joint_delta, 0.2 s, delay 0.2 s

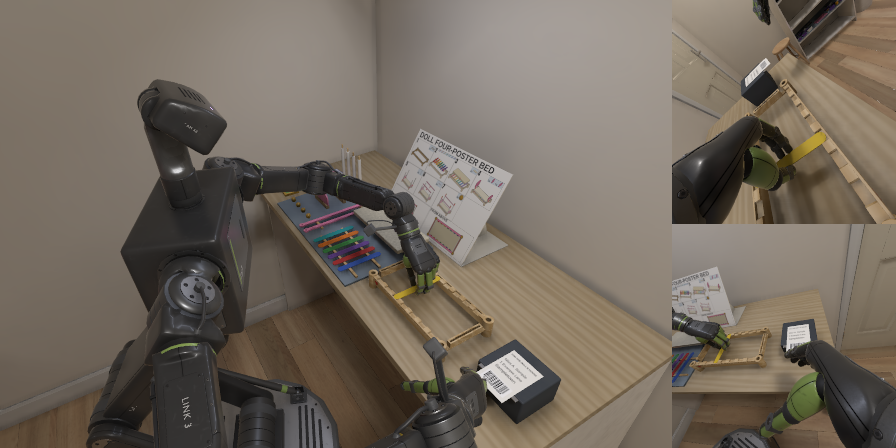R joints 53 78 -55 99 -57 55 -165, 448 -287 180, -25 71 -66, 97 18 -18, 96, tips 15 -12 123, 21 106 124, 4 106 125, -13 107 122, -28 104 102. L joints 62 37 -69 90 82 -56 -25, 513 81 52, 3 -1 -100, -35 94 -2, 15, tips 15 -32 125, 24 -62 125, 6 -62 126, -10 -41 63, -22 -40 57. Torso joints 351. Base. Camera 271 -718 839, 4 82 -57, 99 -10 -7

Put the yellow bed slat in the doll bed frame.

L500499501497505497499501t500501500i500499500m500499500r500500500l500500500 B500500500
